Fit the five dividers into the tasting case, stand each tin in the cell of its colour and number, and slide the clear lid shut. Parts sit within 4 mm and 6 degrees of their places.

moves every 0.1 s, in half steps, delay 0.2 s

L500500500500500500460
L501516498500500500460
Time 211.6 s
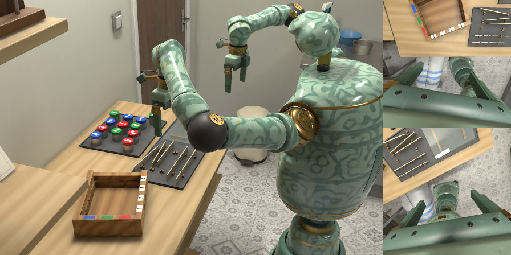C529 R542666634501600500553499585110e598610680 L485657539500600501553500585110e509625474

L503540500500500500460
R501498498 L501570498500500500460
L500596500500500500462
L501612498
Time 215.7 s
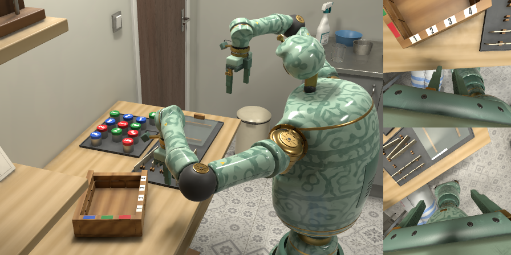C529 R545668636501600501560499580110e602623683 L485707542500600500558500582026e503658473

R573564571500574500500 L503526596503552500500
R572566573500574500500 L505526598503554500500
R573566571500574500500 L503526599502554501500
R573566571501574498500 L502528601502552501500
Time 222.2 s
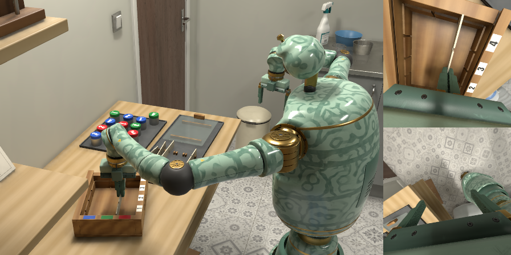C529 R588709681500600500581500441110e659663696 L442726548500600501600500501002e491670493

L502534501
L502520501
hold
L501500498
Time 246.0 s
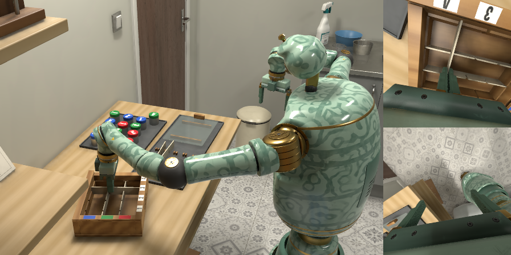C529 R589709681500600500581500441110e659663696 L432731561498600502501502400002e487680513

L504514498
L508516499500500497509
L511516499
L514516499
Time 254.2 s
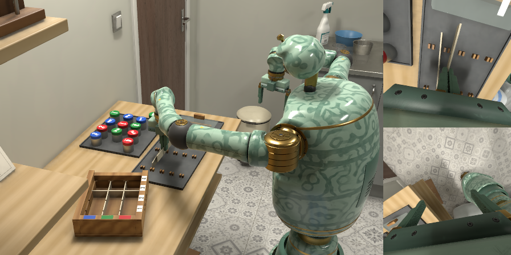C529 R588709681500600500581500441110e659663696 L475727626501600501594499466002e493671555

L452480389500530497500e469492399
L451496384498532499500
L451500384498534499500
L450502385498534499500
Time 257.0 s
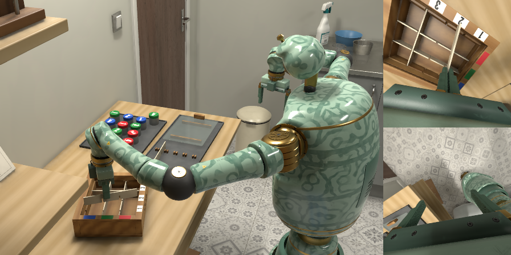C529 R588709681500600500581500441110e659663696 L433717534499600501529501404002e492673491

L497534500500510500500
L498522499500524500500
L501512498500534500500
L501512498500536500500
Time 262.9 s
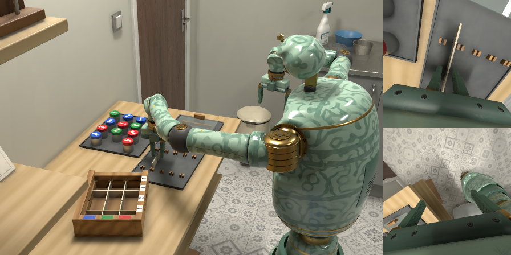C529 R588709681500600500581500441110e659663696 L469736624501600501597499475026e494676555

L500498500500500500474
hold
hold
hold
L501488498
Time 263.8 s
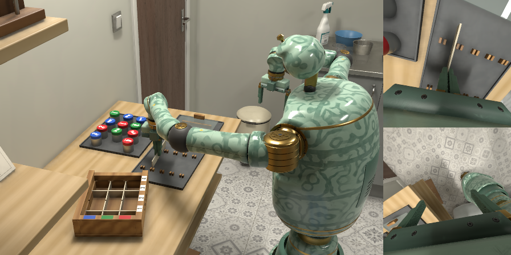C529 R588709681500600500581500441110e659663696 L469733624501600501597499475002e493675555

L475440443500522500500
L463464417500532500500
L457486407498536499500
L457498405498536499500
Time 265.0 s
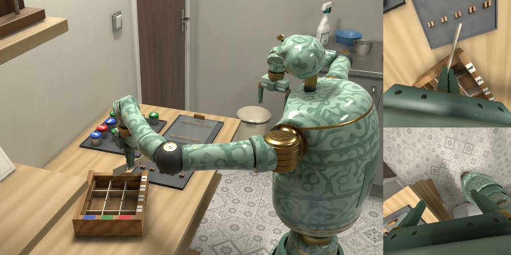C529 R588709681500600500581500441110e659663696 L446717576500600501562501422002e486671515

L461500410500536500500
L466500422500530503500
L475500445500522503500
L486498470500512500500
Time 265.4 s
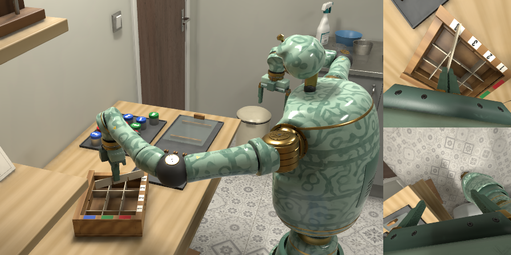C529 R588709681500600500581500441110e659663696 L437717556500600501538501408002e488673504

L495498488
L500498497
hold
hold
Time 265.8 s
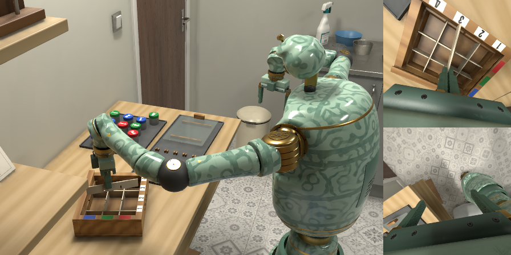C529 R588709681500600500581500441110e659663696 L433717548500600501528501404002e489674501

hold
hold
L502500501
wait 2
L502498501
hold
L500502500
L500518500500502500500
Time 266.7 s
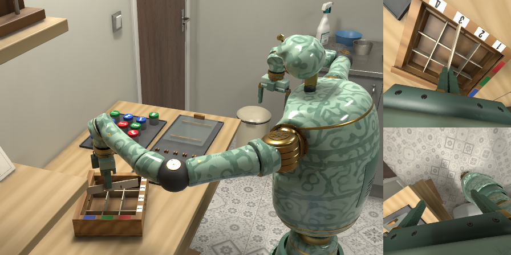C529 R588709681500600500581500441110e659663696 L433717548499600501529501404002e489674501

L500532500499504502500
L500528500499516502500
L501518498500530500500
L501512498501534498500
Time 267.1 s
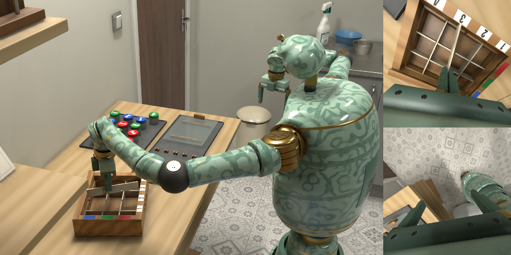C529 R588709681500600500581500441110e659663696 L433721548499600501527501404002e489676501

L501512498500532500500
L500510500500520500500
L500512500500508500500
L500520500
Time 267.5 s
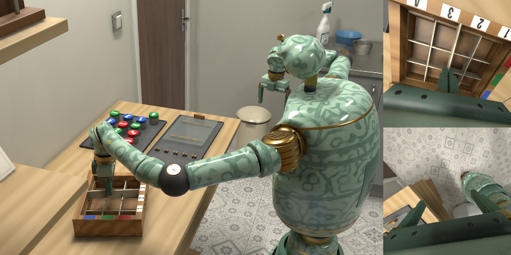C529 R588709681500600500581500441110e659663696 L433725548499600501504501400002e489678501

L501530498
L503536500
L502536501
L500522500
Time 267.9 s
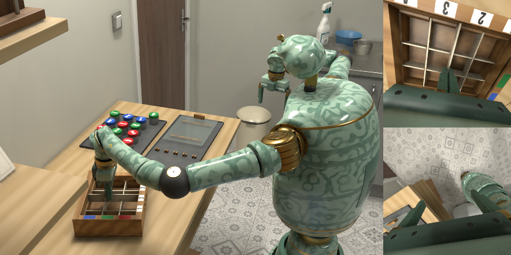C529 R588709681500600500581500441110e659663696 L433729548499600501500501400002e489681501

hold
hold
hold
L502500501500500500524
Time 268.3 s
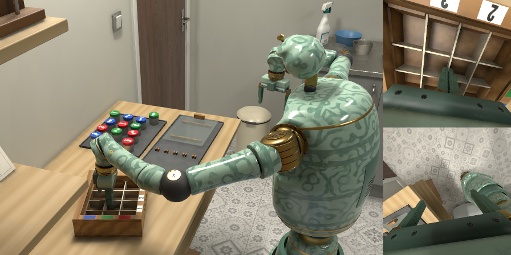C529 R588709681500600500581500441110e659663696 L433735548499600501500501400002e490683502

hold
hold
hold
L501484498
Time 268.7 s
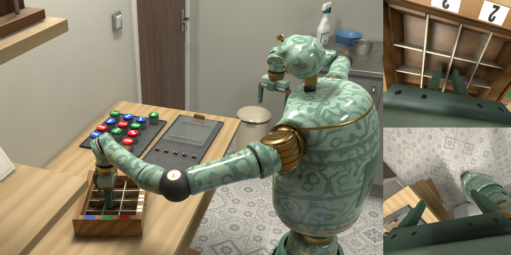C529 R588709681500600500581500441110e659663696 L433735548499600501500501400026e490683502

L501456498e495474496
L500430503500494500500
L503416513500480500500
L505430528500456500527
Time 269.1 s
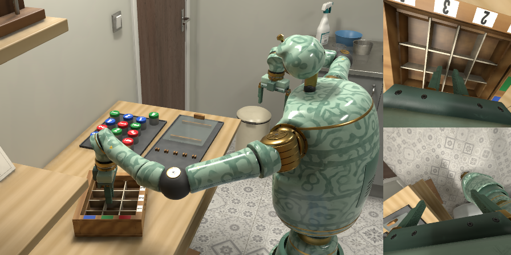C529 R588709681500600500581500441110e659663696 L433728548499600501501501400026e489680501

L510464545500430500500
L512488557500412500500
L513496560499406502500
L513496560499406502500
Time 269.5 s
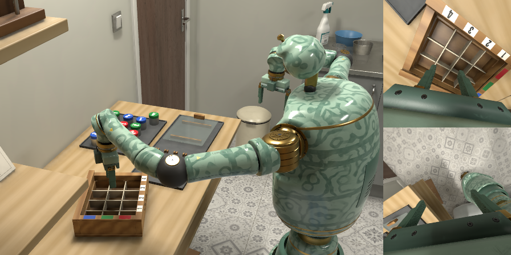C529 R588709681500600500581500441110e659663696 L435717555499600501541501409053e488673505

L514496558500406500500
L512496557502406501500
L511496559502406501500
L512496557500408500500
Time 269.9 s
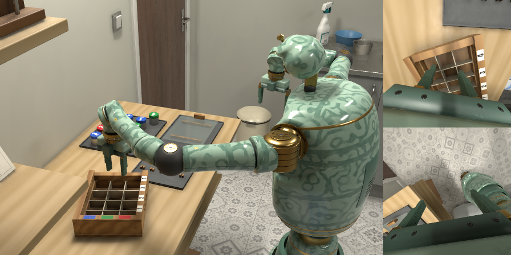C529 R588709681500600500581500441110e659663696 L437716569500600500591500458053e486669514

L514496556500410500500
L511496546502426501500
L507496532502448501500
L503498518500468500500
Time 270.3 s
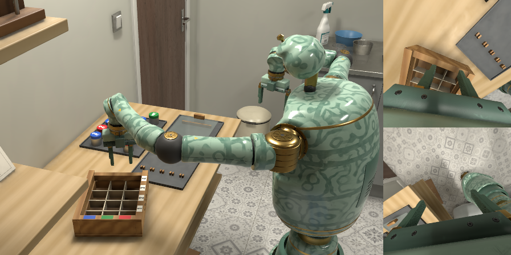C529 R588709681500600500581500441110e659663696 L440716581500600500597500525053e486666524

L502498507
L502498501500498500500
hold
hold
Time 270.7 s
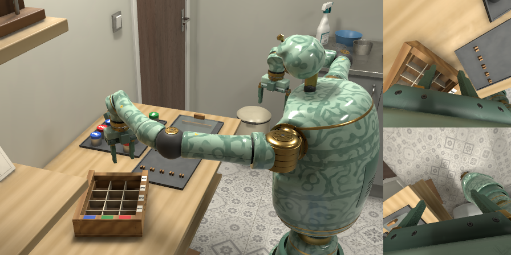C529 R588709681500600500581500441110e659663696 L441715585500600500590500544053e486664528

hold
B502498499
B505495498
B508493498
B510490497
B512488496
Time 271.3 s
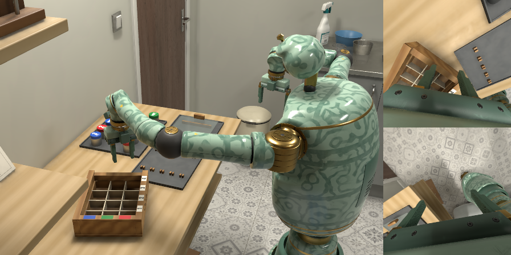C529 R588709682500600500580500441110e659663697 L441715586500600500590500543053e485664530

B514486495
B516484495
B518482494
B520481493
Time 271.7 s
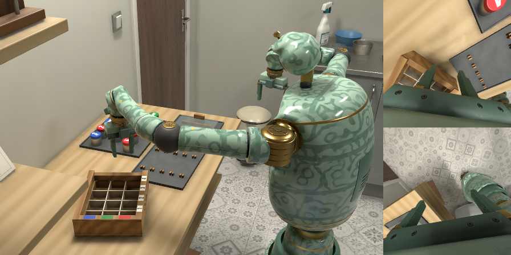C529 R588709689500600500580500440110e659663703 L439715596500600500591500542053e483664538

B521479493
B522478493
B523477492
B525476491
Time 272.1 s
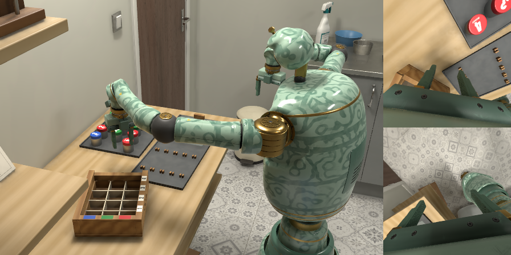C529 R588709702500600500578500438110e659663714 L437715611500600500592500540053e480664553

B525475492
B526474492
B526474491
B526474491
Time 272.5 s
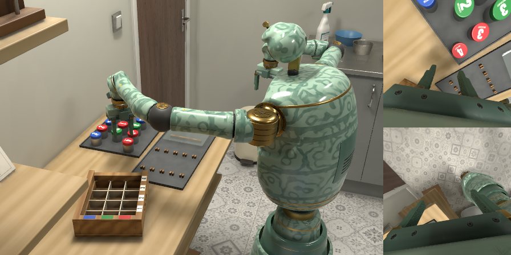C529 R588709717500600500577500436110e660663728 L435715630500600500592500538053e477664571

B525475492
B525476492
B524476492
B523477492
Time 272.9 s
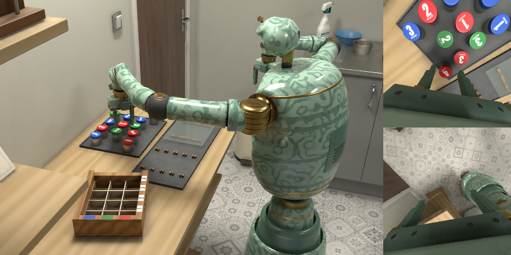C529 R589709734500600500575500434110e660663742 L433715651500600500593500536053e473664590

B522478492
B520480493
B518482494
B517483494
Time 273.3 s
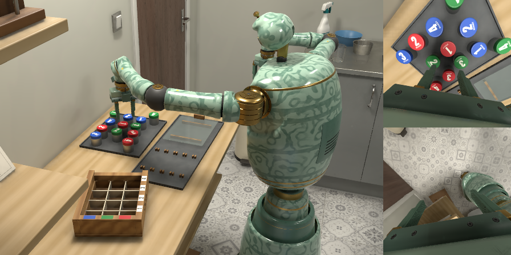C529 R590709748500600500574500432110e662663755 L432715670500600500594500533053e471664608

B515485495
B513487496
B511490496
B509492497
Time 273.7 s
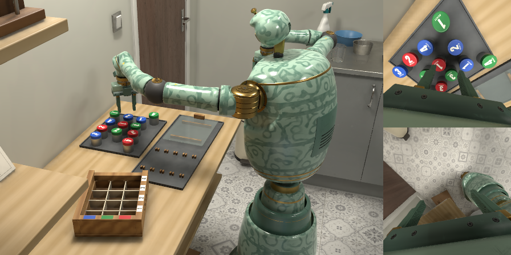C529 R591709759500600500572500431110e663663765 L432715683500600500595500532053e469664621

B506494498
B503496499
hold
hold
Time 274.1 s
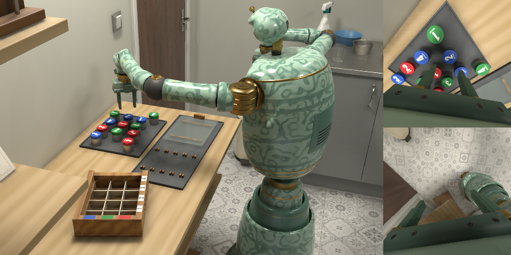C529 R591709765500600500572500430110e663663770 L432715690500600500595500531053e469664627

hold
hold
hold
L493504505506500502500
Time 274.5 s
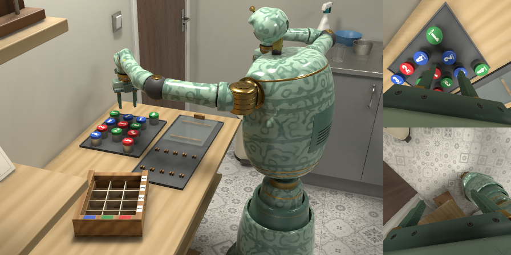C529 R591709765500600500572500430110e663663770 L432715690500600500595500531053e469664628

L483508512515500504500
L471514520520500507500
L464518525526498509500
L463520529529498509500
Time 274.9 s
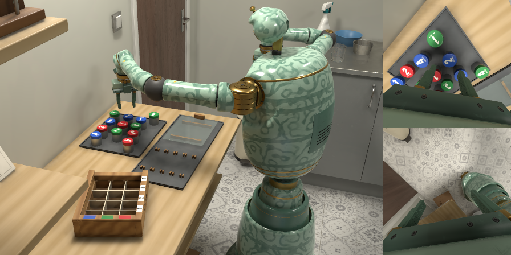C529 R591709765500600500572500430110e663663770 L430716692499600505595500531053e468666627

L460520529531500510500
L461518528529500512500
L465516526528500510500
L473510519522500508500
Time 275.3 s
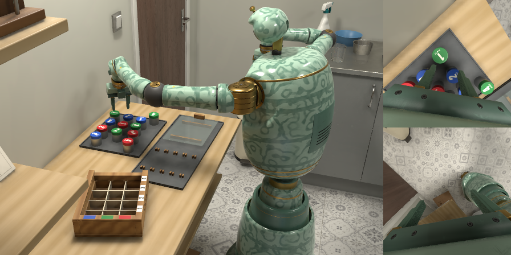C529 R591709765500600500572500430110e663663770 L422720698493596525595499531053e468671625

L481506510513500506500
L491502505507498504500
hold
hold
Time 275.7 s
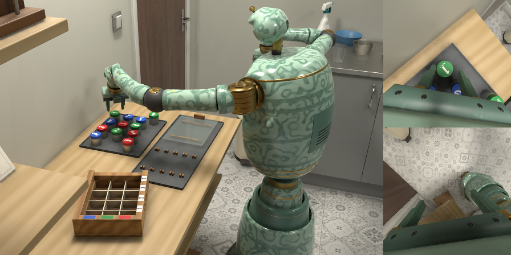C529 R591709765500600500572500430110e663663770 L415723702487591540595500531053e468675624

hold
L500512500500502500500
L498524499
L498526499
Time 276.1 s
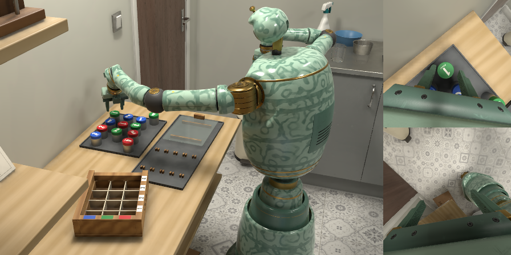C529 R591709765500600500572500430110e663663770 L415723703486590541595500532053e468676623

L500524500
L500518500
L500510500500500500460
L501504498500500500460
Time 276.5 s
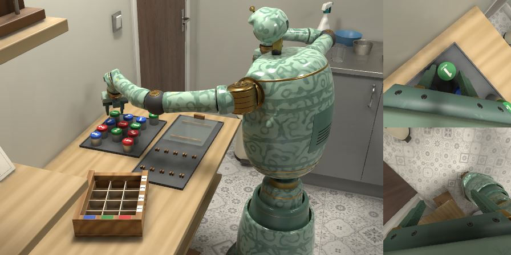C529 R591709765500600500572500430110e663663770 L415729703487590541595500531053e469678624

L503500500500500500460
L503500500500500500490
L501498498500500500490
L501484498500500500490
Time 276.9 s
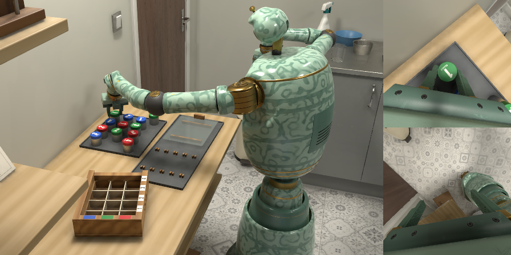C529 R591709765500600500572500430110e663663770 L415730703487590541595500531043e469679624

L500466500
L500440500
L501422493500496500500
L504430464500480500500e490460453
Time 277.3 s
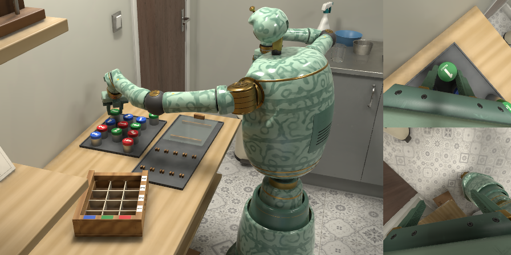C529 R591709765500600500572500430110e663663770 L415727703487590541595500531043e468678624

L505448431500462500500
L505472400500446500500
L506492383498434499500
L510500376498430499500
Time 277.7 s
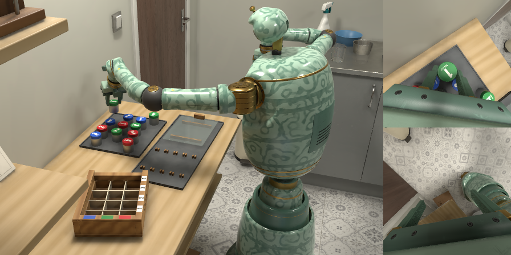C529 R591709765500600500572500430110e663663770 L415712695480590539589500545043e467670614

L511502374498428499500
L510502373500428500500
L511500371500430500500
L512500372498430499500
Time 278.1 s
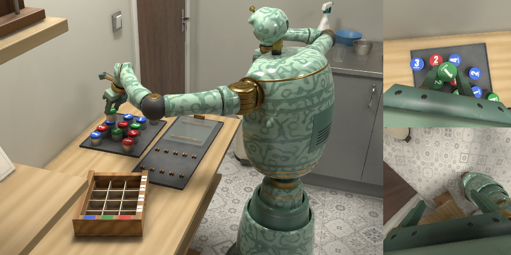C529 R591709765500600500572500430110e663663770 L417711669464590524555500583043e469667591

L514500371498428499500
L515502372498428499500
L515502372498428499500
L517500373498428499500
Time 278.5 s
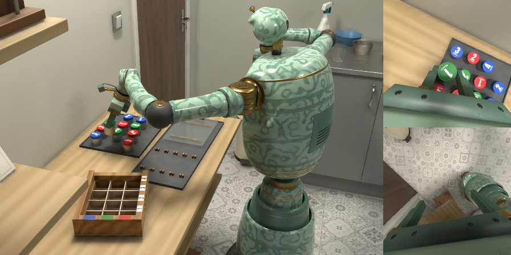C529 R591709765500600500572500430110e663663770 L419711641457590503505499600043e475666575

L518500372498428499500
L520500373498428499500
L520500373498428499500
L521500375497430500500
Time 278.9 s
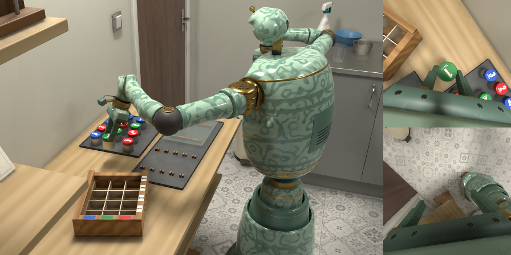C529 R591709765500600500572500430110e663663770 L422712614463591481453500588043e483666563

L521500375499430502500
L523500376500428500500
L524500377498428499500
L523500379498430499500
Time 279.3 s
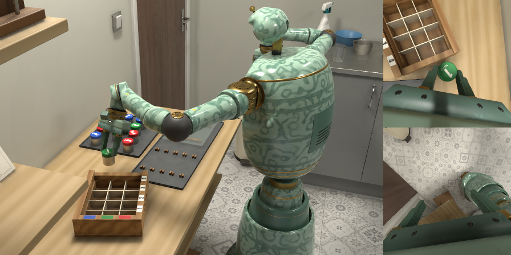C529 R591709765500600500572500430110e663663770 L426712586478591464414500552043e490667555

L522500386500434500500
L517500410500448500500
L510498441499464502500
Re500502500 L510498454497472500500e504484498
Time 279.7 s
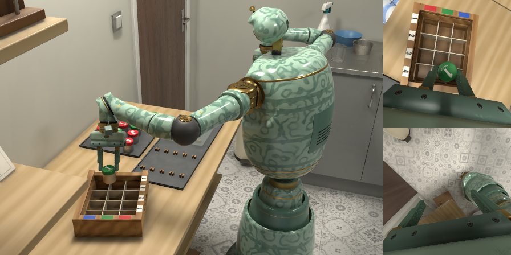C529 R591709765500600500572500430110e663663770 L431712560500591459400501500043e496666550

Re500504500 L510498456498474499500e504474498
Re500504500 L508498452500472500500e502472501
L510496441499464502500e503472503
L513496428499456502500e498474506
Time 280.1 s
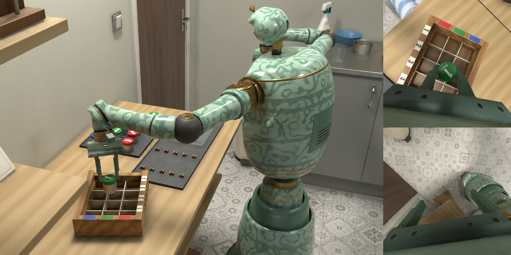C529 R591709765500600500572500430110e663663770 L433712548511591460403501476043e497663549

L513496425499454502500e491480511
L510498438499462502500e487492513
L507498457500476500500e488498511
L504500480500488500500
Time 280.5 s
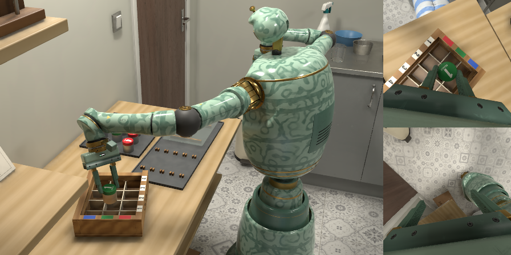C529 R591709765500600500572500430110e663664770 L435712533523591466416501446043e495658551

hold
hold
L500520497499502502500
L498542496
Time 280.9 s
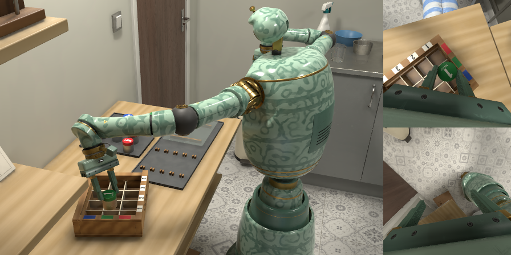C529 R591709765500600500572500430110e663664770 L436712527527591469423501436043e494658552

L500550497
L500550500
L500546500
L500542500
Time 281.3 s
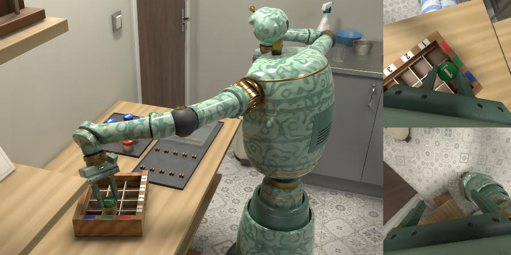C529 R591709765500600500572500430110e663664770 L436720526526591468422500437043e493660552

L501530498
L500516500500500500510
L500506500500500500505
hold
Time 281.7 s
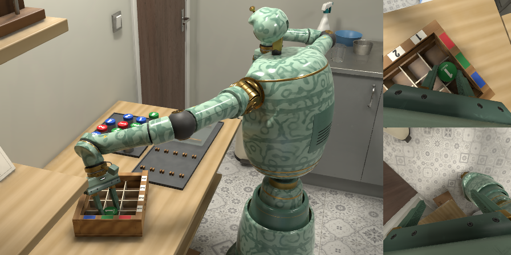C529 R591709765500600500572500430110e663664770 L436729526526591468422500437043e492663553

hold
L500496500
L502484501
L503470500
